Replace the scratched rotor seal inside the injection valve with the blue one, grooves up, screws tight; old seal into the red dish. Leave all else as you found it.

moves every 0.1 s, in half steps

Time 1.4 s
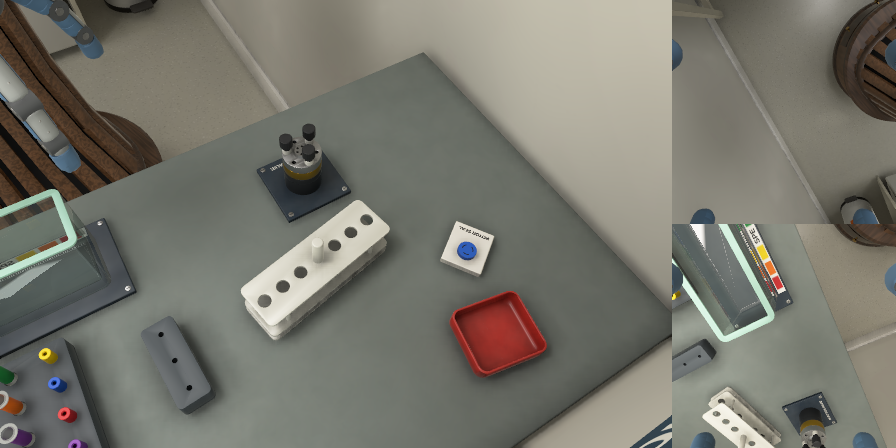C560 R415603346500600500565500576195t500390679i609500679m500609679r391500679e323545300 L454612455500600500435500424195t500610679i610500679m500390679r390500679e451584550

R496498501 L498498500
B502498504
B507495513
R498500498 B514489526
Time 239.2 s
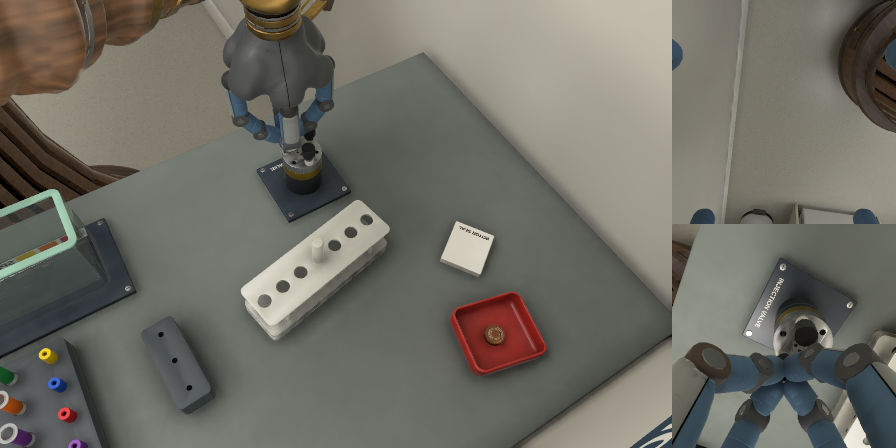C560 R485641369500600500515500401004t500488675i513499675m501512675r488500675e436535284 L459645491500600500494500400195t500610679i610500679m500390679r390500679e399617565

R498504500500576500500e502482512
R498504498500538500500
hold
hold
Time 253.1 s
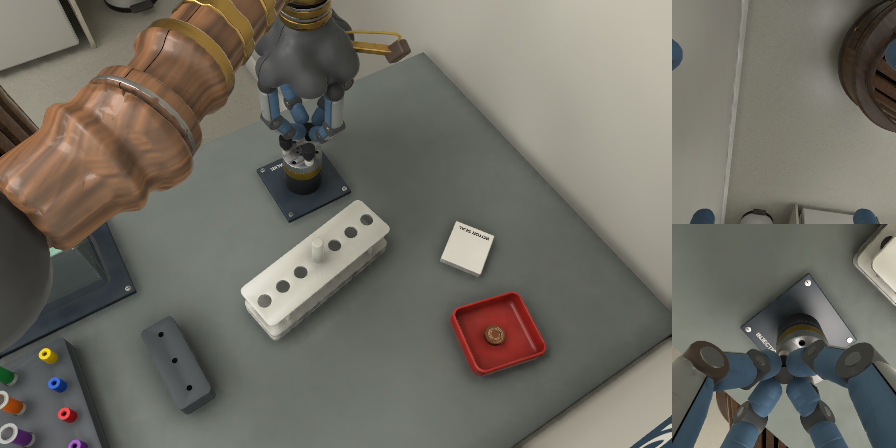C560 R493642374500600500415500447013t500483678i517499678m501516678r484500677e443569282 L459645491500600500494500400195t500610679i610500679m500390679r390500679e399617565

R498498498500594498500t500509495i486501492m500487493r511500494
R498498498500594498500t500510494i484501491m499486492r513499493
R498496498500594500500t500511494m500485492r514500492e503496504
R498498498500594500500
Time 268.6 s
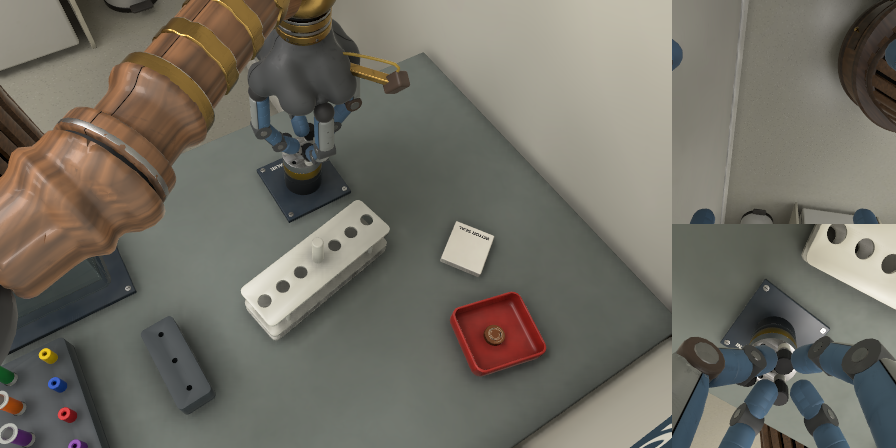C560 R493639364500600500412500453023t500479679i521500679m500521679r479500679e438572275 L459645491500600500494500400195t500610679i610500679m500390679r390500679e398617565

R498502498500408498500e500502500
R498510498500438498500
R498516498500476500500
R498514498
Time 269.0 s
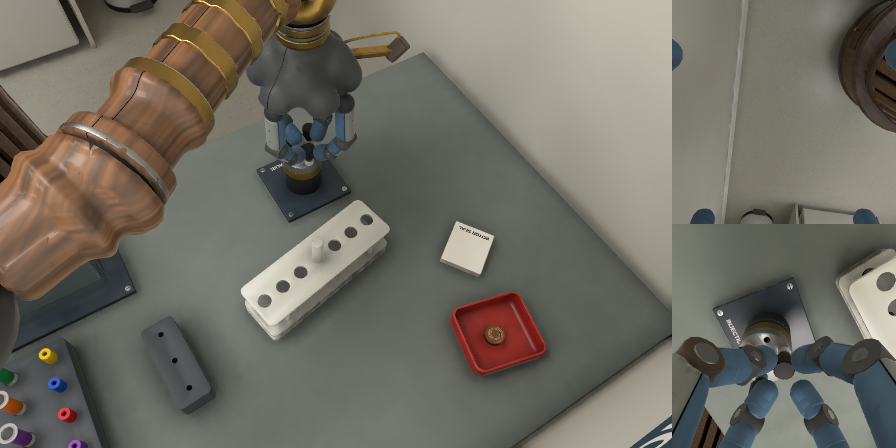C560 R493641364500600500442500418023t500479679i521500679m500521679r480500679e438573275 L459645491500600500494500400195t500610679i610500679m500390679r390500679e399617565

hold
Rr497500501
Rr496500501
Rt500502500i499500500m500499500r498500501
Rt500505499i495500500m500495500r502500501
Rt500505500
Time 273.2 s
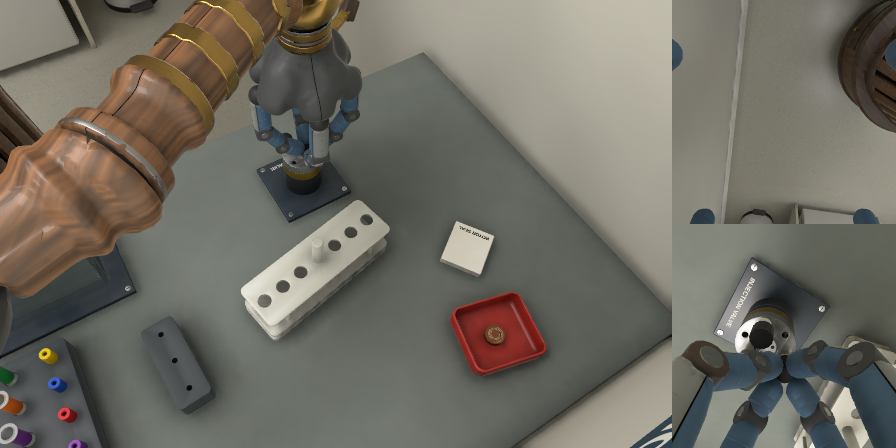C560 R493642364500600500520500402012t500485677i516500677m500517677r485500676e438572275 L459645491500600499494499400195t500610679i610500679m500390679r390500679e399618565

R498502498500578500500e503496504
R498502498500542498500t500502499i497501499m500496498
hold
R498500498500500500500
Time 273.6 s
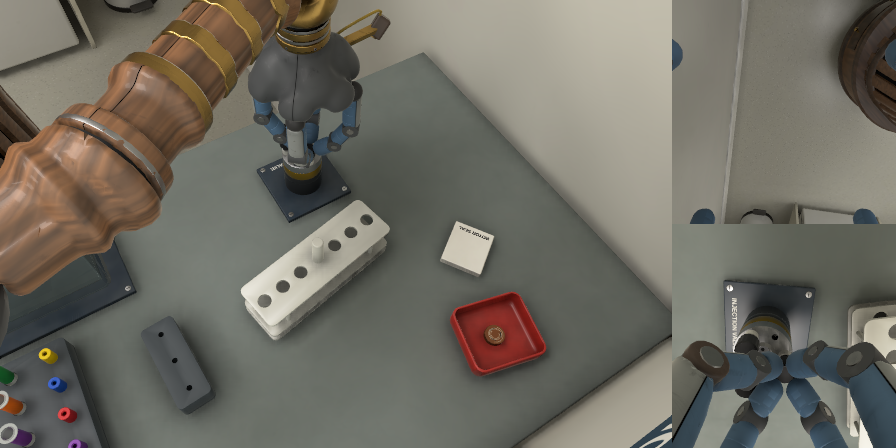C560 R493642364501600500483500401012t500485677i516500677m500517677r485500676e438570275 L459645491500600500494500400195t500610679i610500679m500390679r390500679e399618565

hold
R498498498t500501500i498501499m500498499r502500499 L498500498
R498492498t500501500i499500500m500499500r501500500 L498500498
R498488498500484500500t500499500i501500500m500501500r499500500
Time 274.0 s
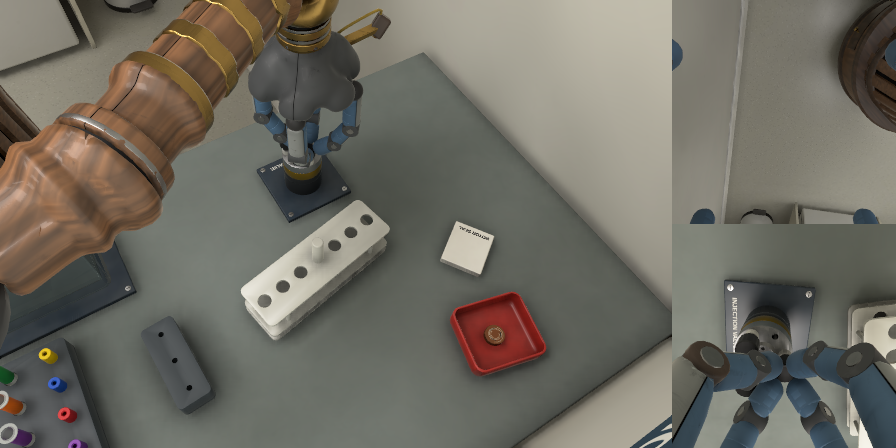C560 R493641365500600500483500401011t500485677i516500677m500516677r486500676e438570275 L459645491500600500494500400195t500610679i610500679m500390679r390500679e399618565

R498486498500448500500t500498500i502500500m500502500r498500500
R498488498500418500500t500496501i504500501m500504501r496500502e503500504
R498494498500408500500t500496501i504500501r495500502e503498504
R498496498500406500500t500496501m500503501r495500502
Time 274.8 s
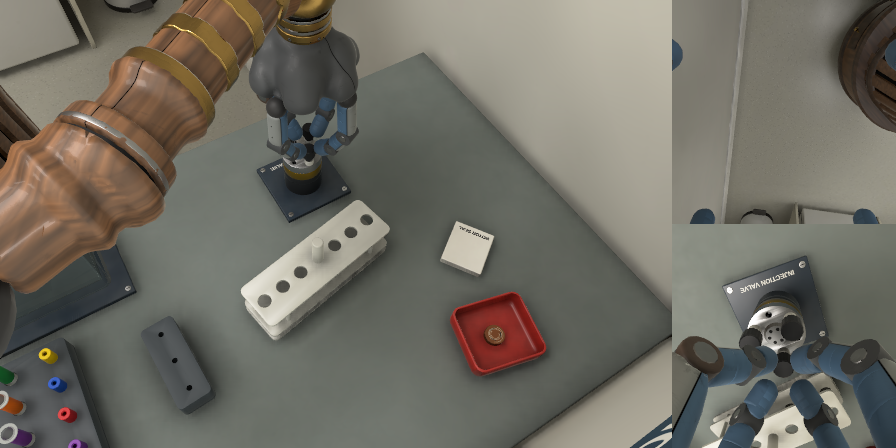C560 R493639365500600500588500452022t500479678i521500679m500521678r479500679e438571276 L459645491500600500494500400195t500610679i610500679m500390679r390500679e399618565

R497500507500406500500
R497500507500406500500e508506509
R497500509500404500500
R497498509500404500500e508500511
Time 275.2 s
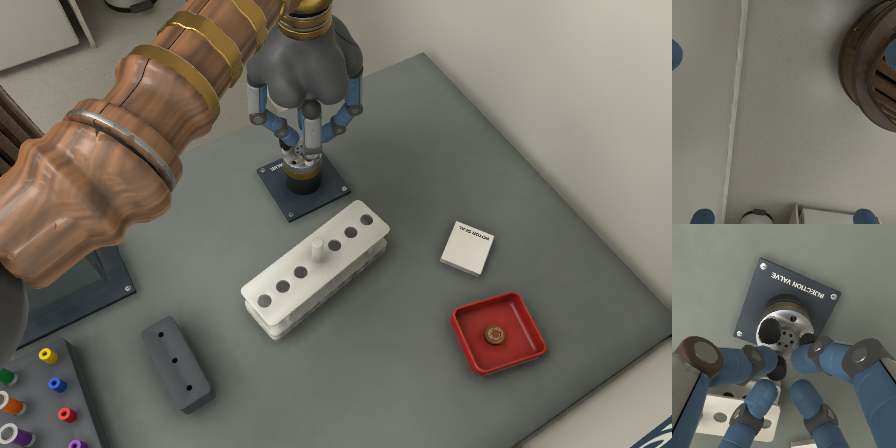C560 R493639367500600500597500523022t500479678i521500679m500521678r479500679e440573277 L459645491500600500494500400195t500610679i610500679m500390679r390500679e399617565

R497498509500404500500e508504509
R499498508500404500500e508506509
R497498509500402500500e508500511 L498498498
R496502509500402500500e508508509
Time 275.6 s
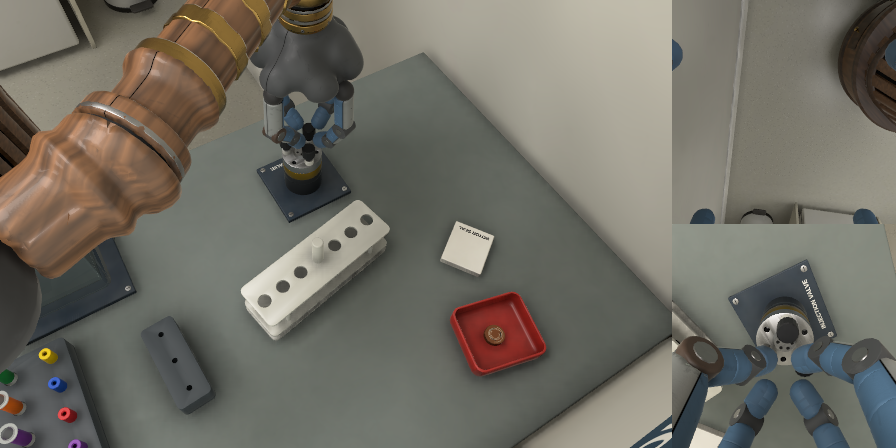C560 R493639369500600500556500583022t500479678i522500679m500521678r479500679e441573279 L459645491500600500494500400195t500610679i610500679m500390679r390500679e399618565

R497498509500404500500e508506511
R499496508500404500500e508504509 L498496498500500498500
R497500509500402500500e508506511 L498500498
R497498507500404498500e505502507
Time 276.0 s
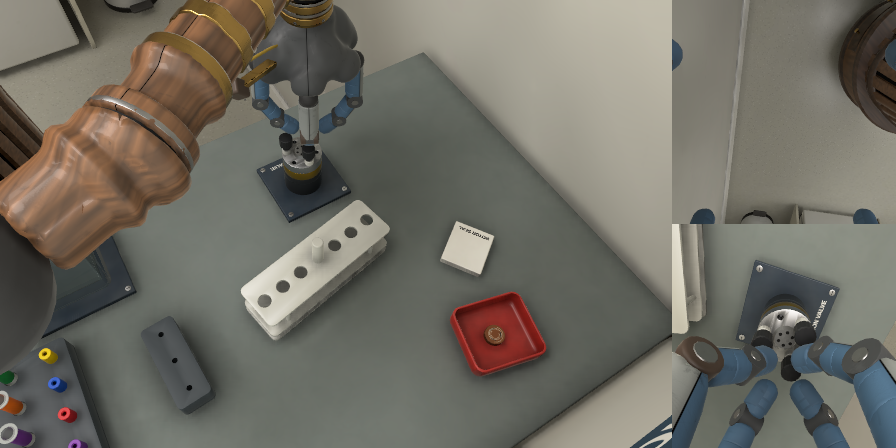C560 R493639372499600500485500599022t500479678i522500679m500521678r479500679e442574280 L459645491501600499494499400195t500610679i610500679m500390679r390500679e399618565

R497500505500406498500
R499498504500406500500e505502507
R499498504500406500500
R497498505500408500500
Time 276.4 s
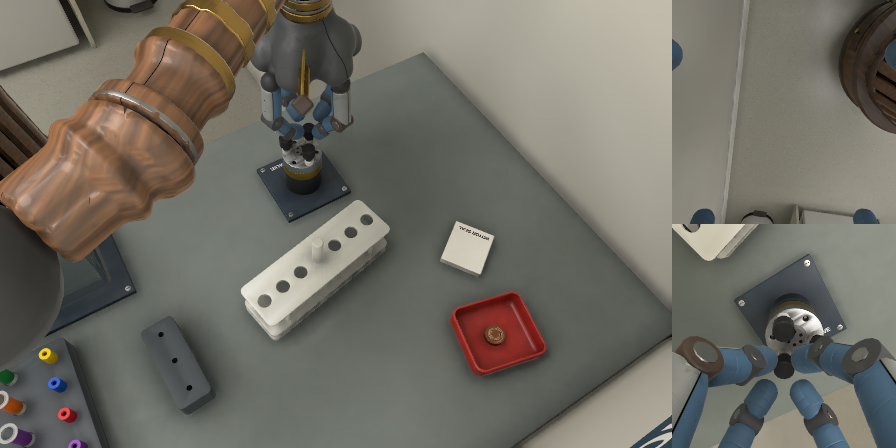C560 R493639373500600500424500564022t500479678i522500679m500521678r479500679e443574282 L459645491501600499494499400195t500610679i610500679m500390679r390500679e399618565

R496498503500408500500e505506507
R498500502500406500500e503498504
R498500500500406498500
R498498498500408500500e500506498
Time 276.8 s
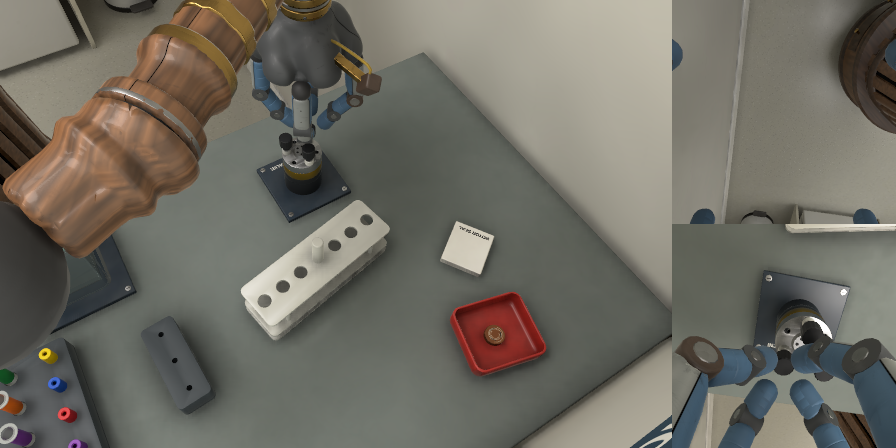C560 R493639374500600499400500499022t500479678i522500679m500521678r479500679e444575282 L459645491501600499494499400195t500610679i610500679m500390679r390500679e399618565

R498498498502408500500
R498500498502406500500e502504500
R498502498500406500500
R498504498500418500500
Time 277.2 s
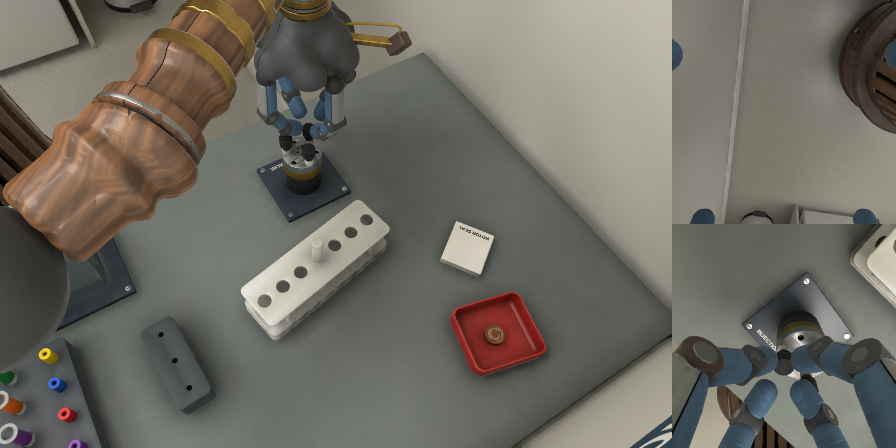C560 R493639374500600500425500433022t500479678i522500679m500521678r479500679e443575282 L459645491501600499494499400195t500610679i610500679m500390679r390500679e399618565

R498512498500454500500e500506498
R498516498
hold
R498502498
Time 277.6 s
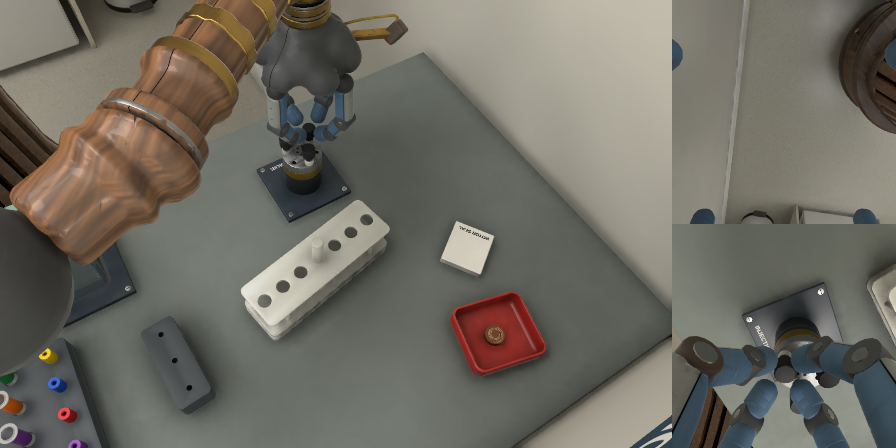C560 R493642374500600500440500420022t500479678i522500679m500521678r479500679e443576282 L459645491501600499494499400195t500610679i610500679m500390679r390500679e399618565

hold
hold
Rt500503500i497500500m500497500r504500500
Rt500504500i495500500m500496500r505500500
Rt500504500
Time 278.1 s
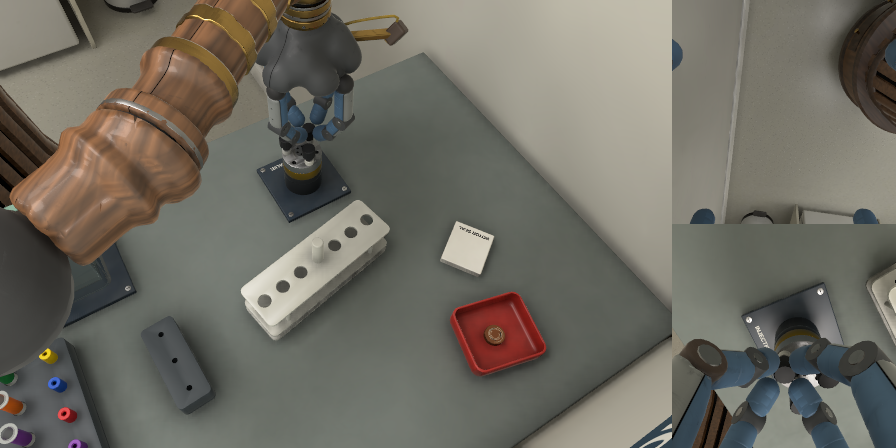C560 R493642374500600500440500420017t500482679i519500679m500519679r482500679e443577282 L459645491501600499494499400195t500610679i610500679m500390679r390500679e399618565

Rt500501500i498500499m500498499r503500499
Rt500504497i493500495m500493496r508500495
Rt500508495i487500492m500487493r514500492
R498498498500512500500t500510494i484500491m500485491r516500490
R498496498500548498500t500506497i490500495m500490495r510500494
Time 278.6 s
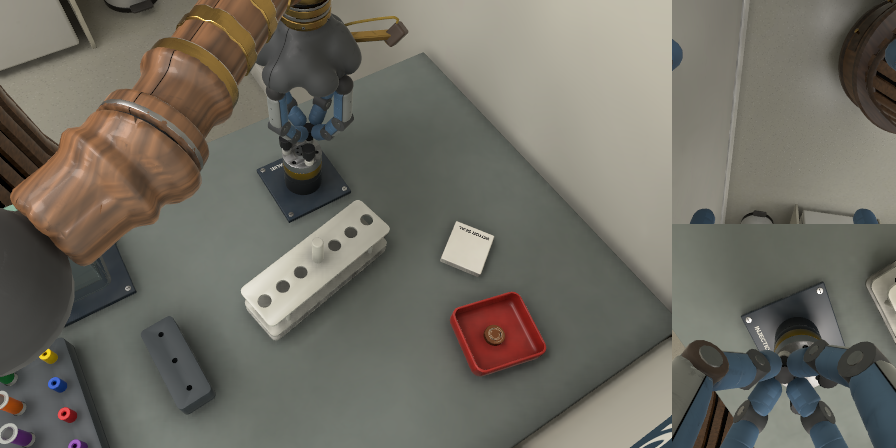C560 R493642374500600500437500422013t500484677i517500678m500516678r484500678e443577282 L459645491501600499494499400195t500610679i610500679m500390679r390500679e399618565

R498498498500580498500e500502500
R498498498502592500500t500506497i489500494m500489494r511500494
R498498498502594500500t500508495i487501492m499488493r513500492e503498504
R498498498500594500500t500509495i485501492m499486492r514500492
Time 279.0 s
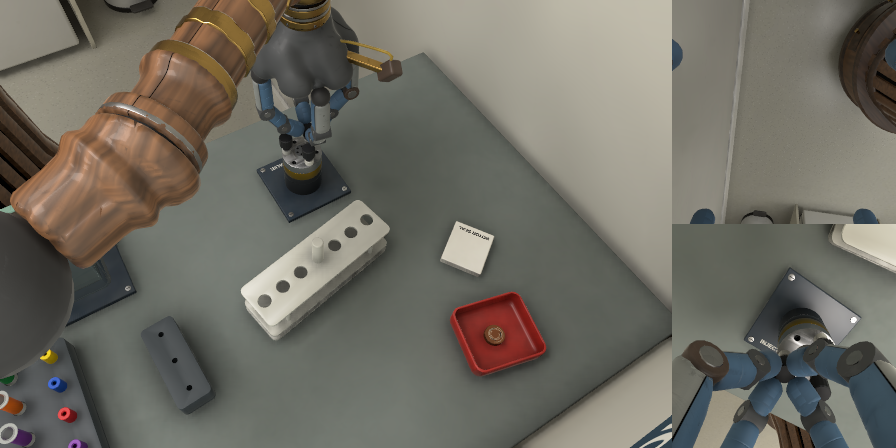C560 R493642374500600500403500477012t500484677i517499678m501516677r485500677e443577282 L459645491501600499494499400195t500610679i610500679m500390679r390500679e399618565

R498498498500594500500i485501492
R498498498500594500500i486501493m499488493r513500493e503500504
R497498496500594500500t500504498i492501496m499494497r507500497
R498500498500592500500t500502499i496501497m500497498r503500498
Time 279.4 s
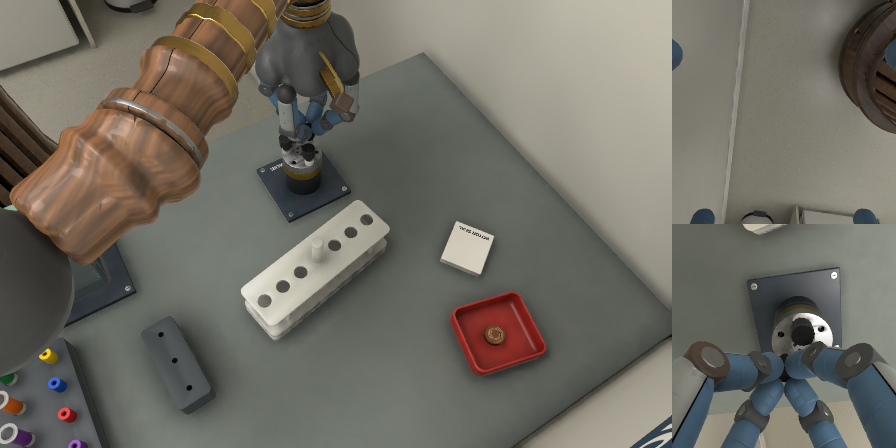C560 R493641374500600500411500546004t500488675i513500676m500512675r488500676e443577282 L459645491501600499494499400195t500610679i610500679m500390679r390500679e399618565

R498504498500592500500i499500499r502500499e503504504
R498504498500594500500i498501498m500499499r503500498
R497504496500594500500t500501500i496501499m500497499r505500498e503502504
R497504496500594502500i495501498m500495498r506500497
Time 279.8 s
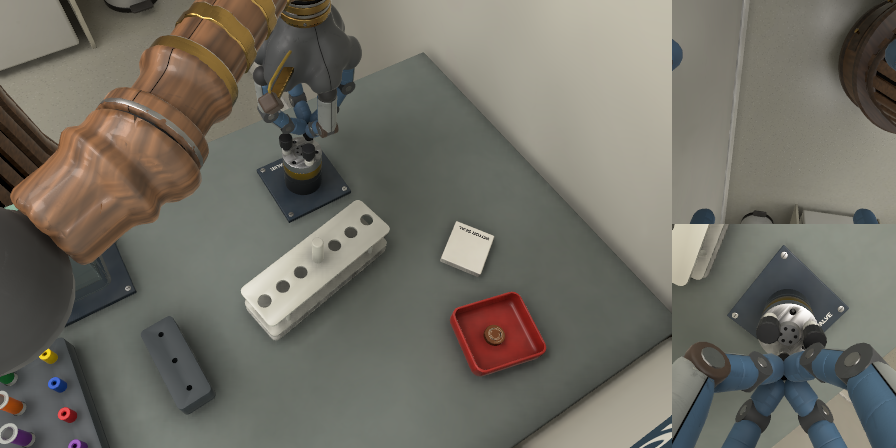C560 R493641374500600499463501593005t500487675i513499675m500512675r488500676e444577282 L459645491501600499494499400195t500610679i610500679m500390679r390500679e399618565

R497504496500594502500t500502499i494501497m500494497r507500496e500506500
R498506498500594500500t500503498i493501496m500493496r508500495
R498506498500594500500i492501496m500492496r509500495e503504504
R498504498500594500500t500504498i491501495m500491495r510500494
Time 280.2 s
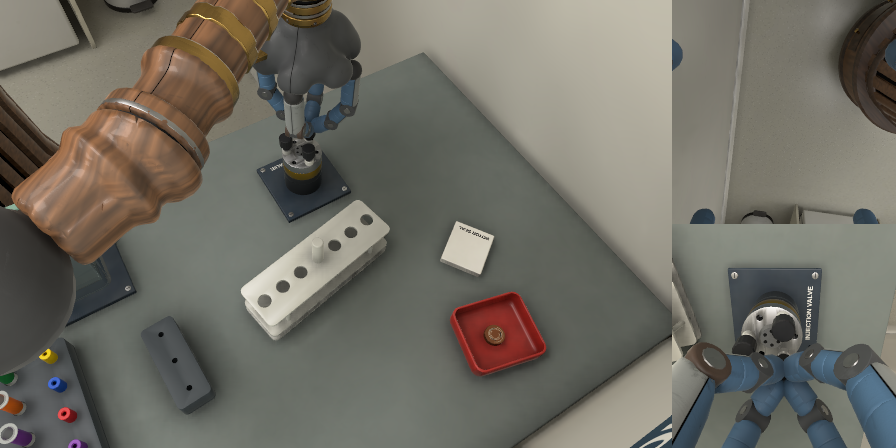C560 R493641374500600500534500594004t500488675i513499675m500512675r488500676e444577282 L459645491501600499494499400195t500610679i610500679m500390679r390500679e399618565

R497504496500594500500i490501494m500490494r511500493e500506500
R495504497502594500500t500505497i489501494r512500493
R495504497502594500500e500506502
R496504499500594502500
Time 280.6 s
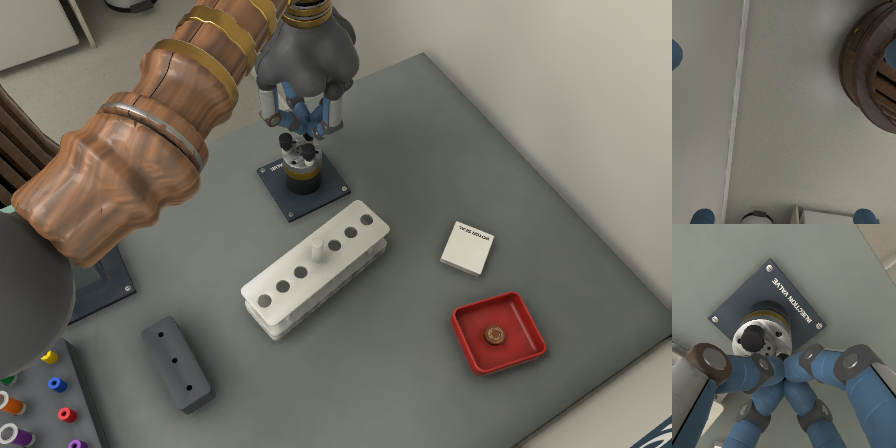C560 R493641374500600500587500549003t500489675i512499676m500512675r488500676e443577282 L459645491501600499494499400195t500610679i610500679m500390679r390500679e399618565

R496504499500594502500e503502504
R496504499500594500500t500504498
R496504499500594500500e500506500
R496504499502592500500
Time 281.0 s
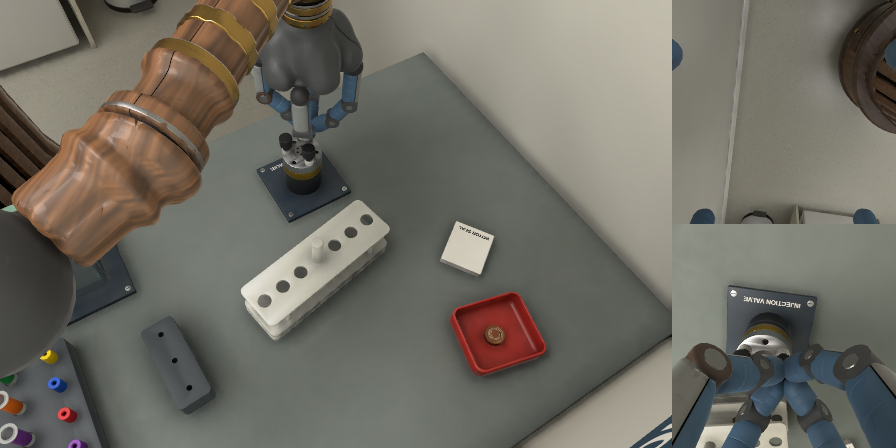C560 R493641374500600500598500479003t500489675i512499676m500512675r488500676e443577282 L459645491501600499494499400195t500610679i610500679m500390679r390500679e399618565

R496504499502592500500e500502500
R496504499500594500500
R496504499500594500500
R496504499500594500500e500508500
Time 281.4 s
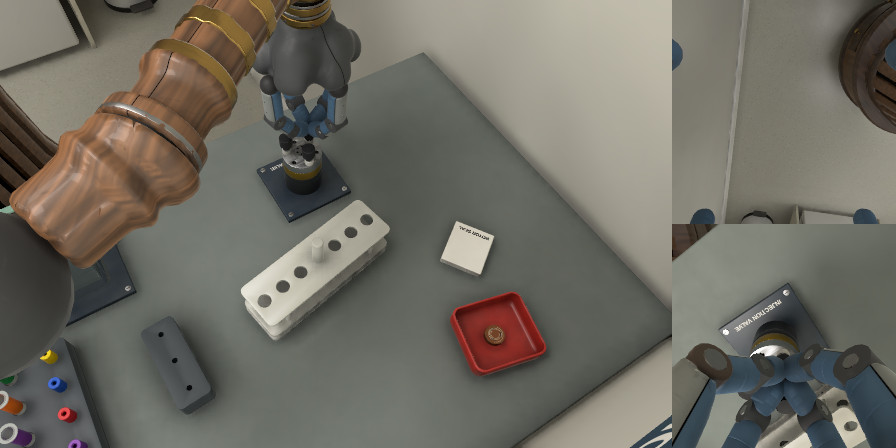C560 R493641374500600500560500420003t500489675i512499676m500512675r488500676e443578282 L459645491501600499494499400195t500610679i610500679m500390679r390500679e399618565

R496504501502594500500e500502500
R496504501502594500500
R498504500500592500500e503508504
R498504500500564502500
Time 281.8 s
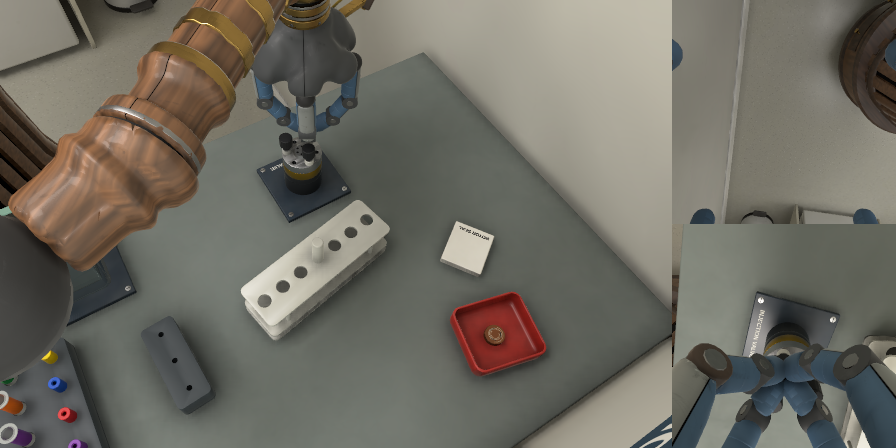C560 R493641373501600500493500400003t500489675i512499676m500512675r488500676e443578282 L459645491501600499494499400195t500610679i610500679m500390679r390500679e399618565

R498504500500526500500
hold
R498504500500500500500
hold
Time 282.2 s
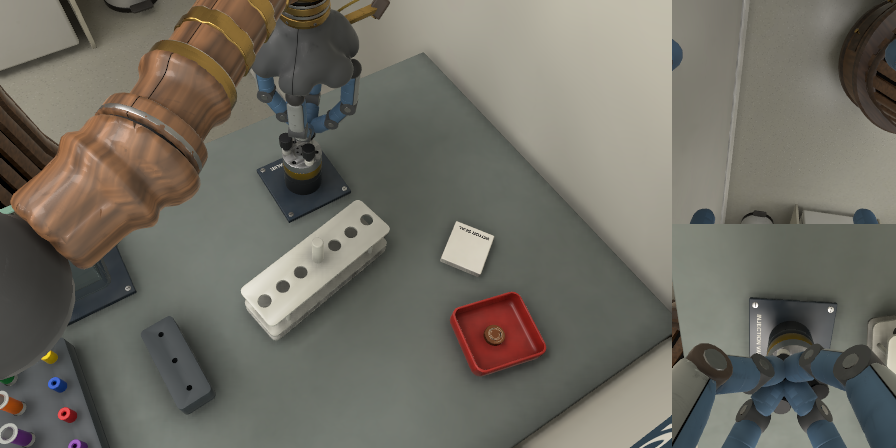C560 R493641374500600500481500402003t500489675i512500676m500512675r488500676e443578282 L459645491501600499494499400195t500610679i610500679m500390679r390500679e399618565

hold
R498500500t500502499i492500495m500493496r509500495
R498492500502498500500t500496501i500500499m500500499r501500499
R498488500502470500500t500491504i507500503m500508503r493500503e500490498
R498486498500432500500t500491503i509500503m500509503r491500503
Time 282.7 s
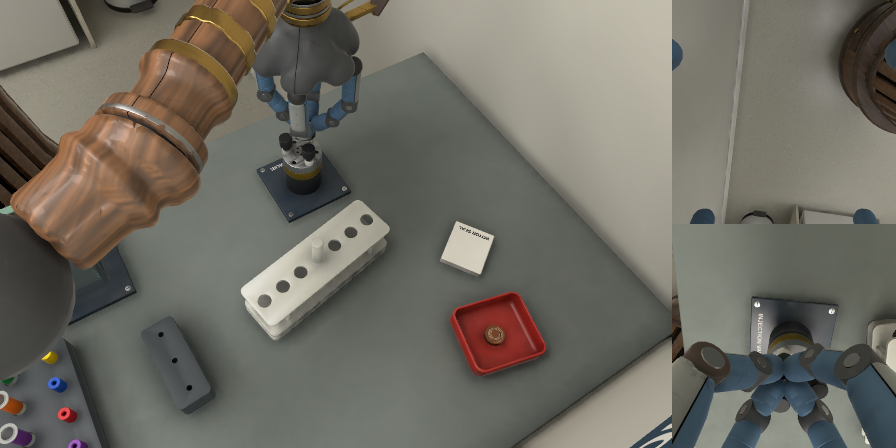C560 R493640374500600500490500401008t500485676i514499676m500513676r487500676e443577282 L459645491501600499494499400195t500610679i610500679m500390679r390500679e399618565

R495488497500412500500t500493503
R491494496500406500500t500497501e497500496
R486500492500406500500m500502501e497500496
R480500489500404500500e492504489
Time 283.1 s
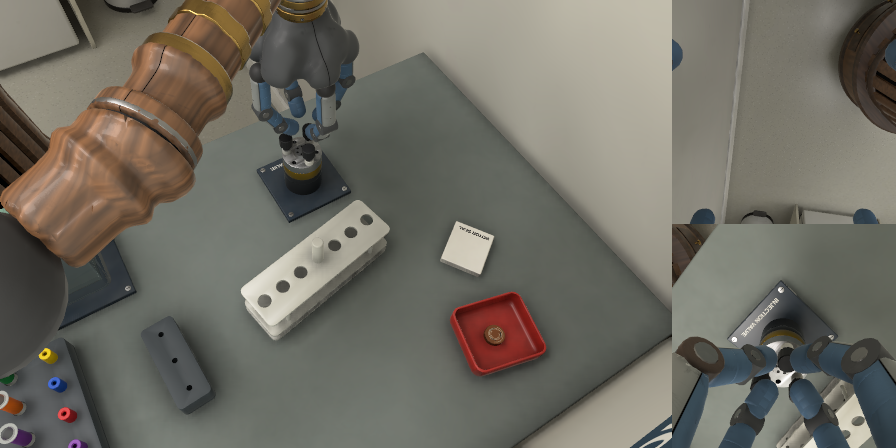C560 R491639373500600500556500417022t500479679i521500679m500521678r479500679e443576281 L459645491501600499494499400195t500610679i610500679m500390679r390500679e399618565

R476498488500404500500e489506486
R475498486500404500500e489502486 L498498498500500500500
R475500484500402500500e490504488
R477498486500402500500e490506488
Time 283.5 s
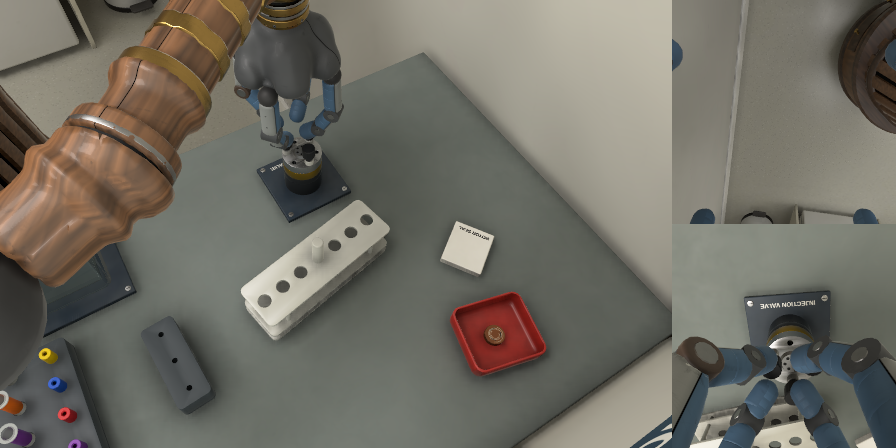C560 R486639371500600500597500477023t500479679i521500679m500521679r479500679e440577277 L459645491501600499494499400195t500610679i610500679m500390679r390500679e399619565

R482498489500404500500e492504491
R486500492498406502500e497506496
R491500494498406502500e500506500
R493500497500406500500e500504500
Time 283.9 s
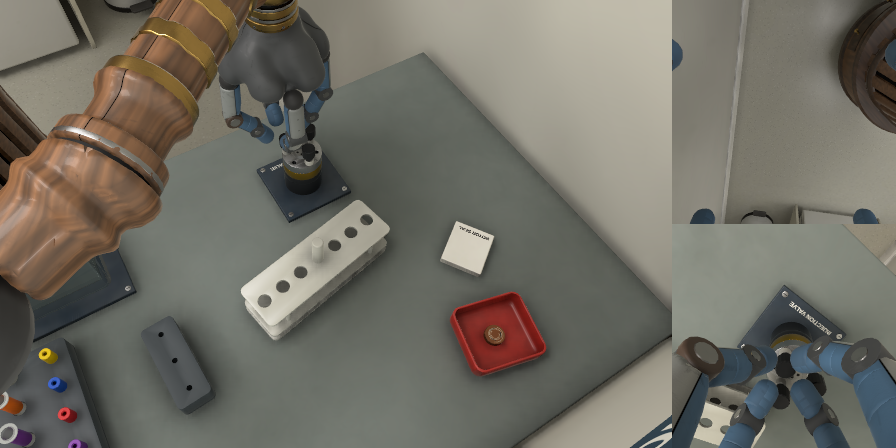C560 R484639369499600500588500548023t500479679i521500679m500521679r479500679e438578275 L459645491500600499494499400195t500610679i610500679m500390679r390500679e398618565

R496500499500408500500
R498498498500408500500e502498502
R498498498500406500500
R498498498500406500500
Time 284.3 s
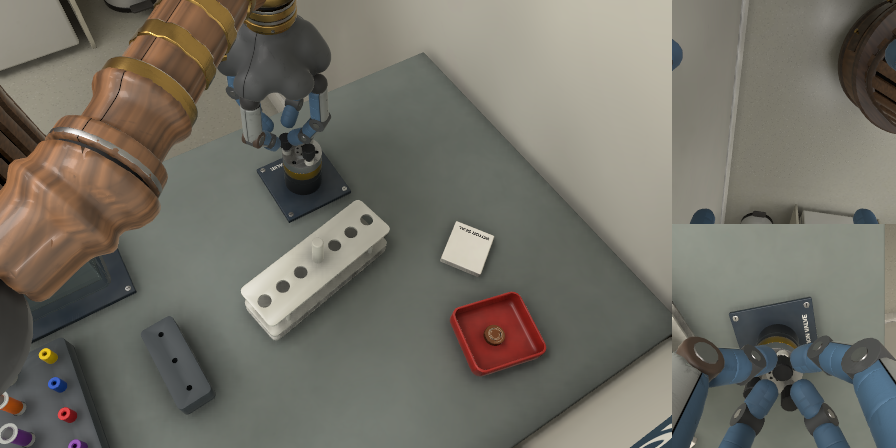C560 R483639369499600500535500594023t500479679i521500679m500521679r479500679e438578275 L459645491501600499494499400195t500610679i610500679m500390679r390500679e399619565

R498498500500406500500e503502504
R498500498500406500500
R498500498500406498500 L498498498
R498500498500406500500e502498502
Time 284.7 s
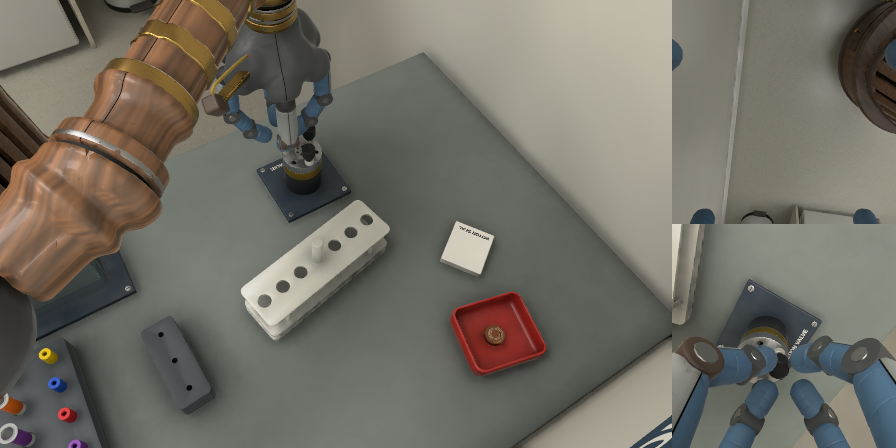C560 R483639369500600500465500594023t500479679i521500679m500521679r479500679e438579276 L459645491500600499494499400195t500610679i610500679m500390679r390500679e398618565

R500498498500408500500
R498498498500408500500
R498498498500406500500e503500504
R500498500500406500500
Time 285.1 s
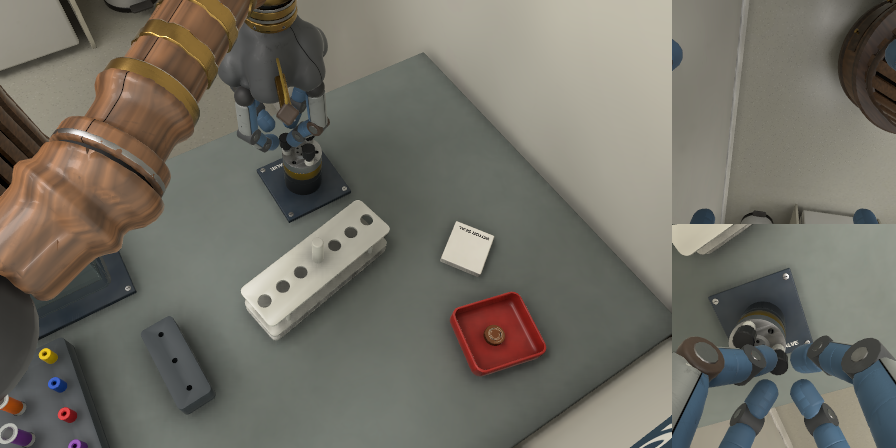C560 R483639369499600499412500547023t500479679i521500679m500521679r479500679e438578276 L459645491501600499494499400195t500610679i610500679m500390679r390500679e399618565

R502498500502406498500e500500500
R502500500502406500500
R502500498500406500500
R502498500500406500500e503502504
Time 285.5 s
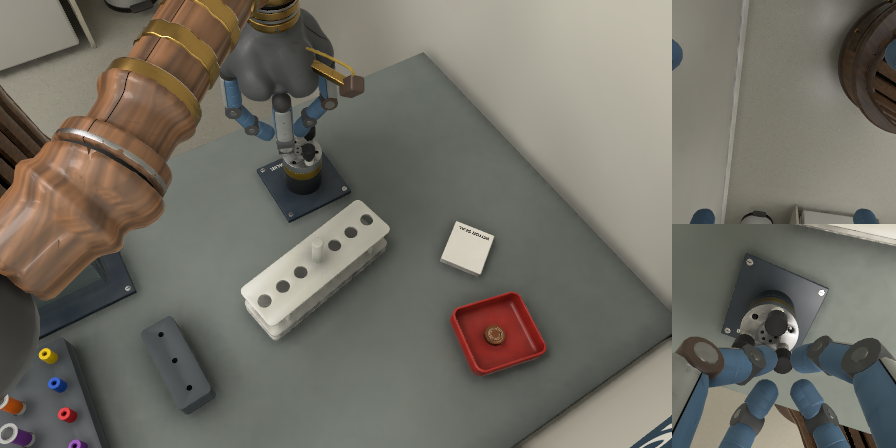C560 R484639369500600500403500478023t500479679i521500679m500521679r479500679e439579276 L459645491501600499494499400195t500610679i610500679m500390679r390500679e399618565

R500500500500408498500
R498502498500408498500e500502500
R498508498500424500500
R498512498500462500500
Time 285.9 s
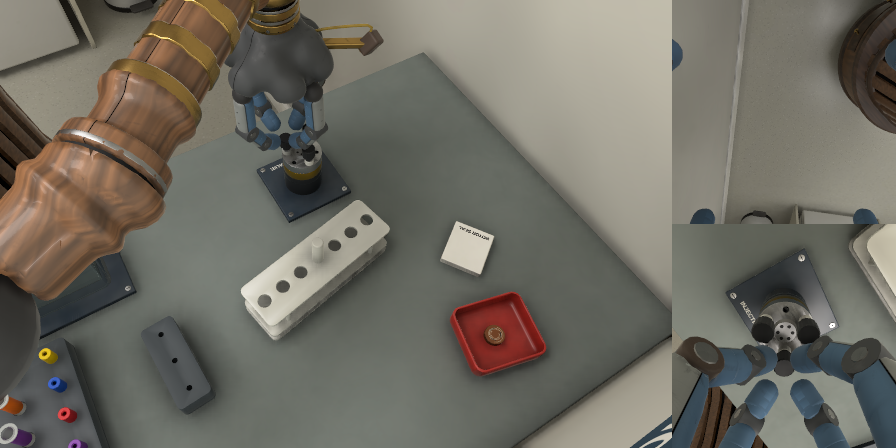C560 R485640369500600500437500423023t500479679i521500679m500521679r479500679e439579276 L459645491500600499494499400195t500610679i610500679m500390679r390500679e399618565

R498516498500490500500
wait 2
Ri503500502
hold
Rt500505500i498500502m500495500r505500500
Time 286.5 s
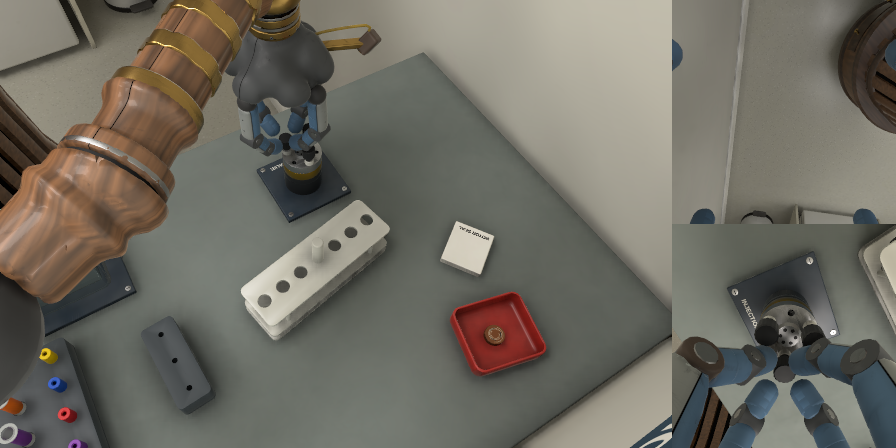C560 R485642369501600499440500420023t500479679i519500678m500521679r479500679e439580276 L459645491501600499494499400195t500610679i610500679m500390679r390500679e399618565

hold
Rt500505500i497500501m500495500
Rt500502498i497500498m500496497r504500497
Rt500506495i491500493m500490493r510500493
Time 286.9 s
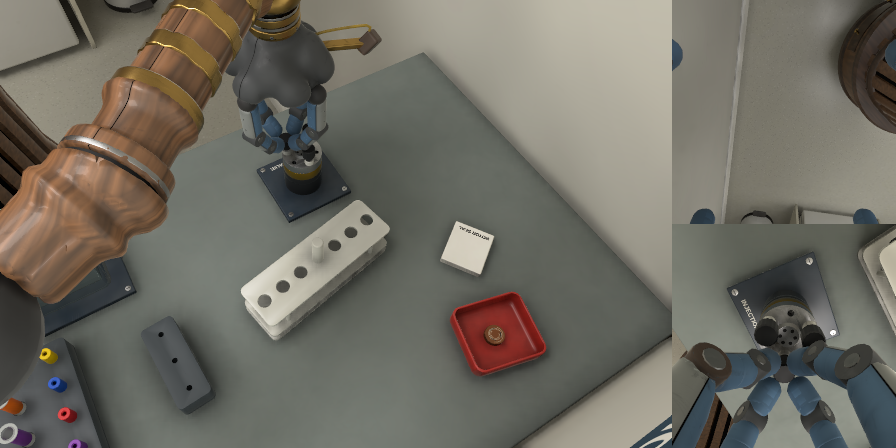C560 R485642369501600499440500420015t500483679i517500679m500518679r483500679e439580276 L459645491501600499494499400195t500610679i610500679m500390679r390500679e399618565

Rt500508494i488500491m500487491r513500491
R498498498502518500500t500505496i491500494m500492495r508500495e500498500
R498498498502556500500t500505497
R498496498500584500500t500506497i490500495m500491495r509500495e503502504
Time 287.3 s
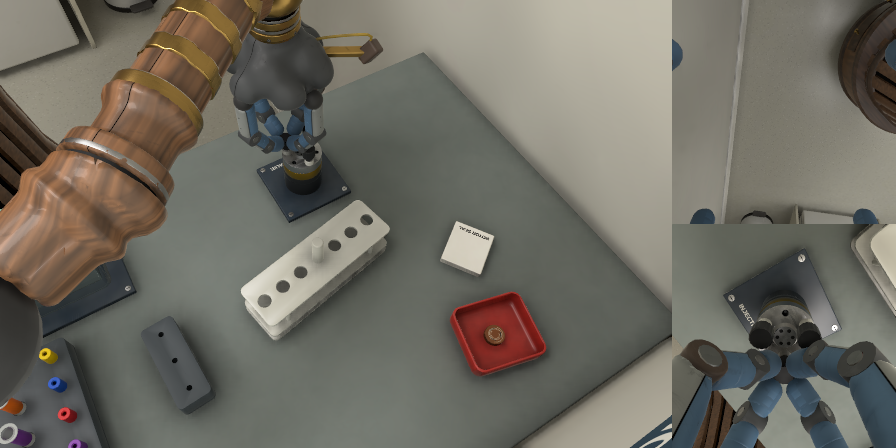C560 R485642369500600500426500433013t500483677i517500677m500516677r484500677e438581276 L459645491501600499494499400195t500610679i610500679m500390679r390500679e399618565

R498496498500592500500t500507496i488500494m500489494r511500494
R498498498500594500500t500508496i487501493m500488493r512499493e503502504
R498502498500594500500t500501500i496501498m499496498r505499498
R498504498500594500500t500501500i495501498m499496498r505500498e503504504
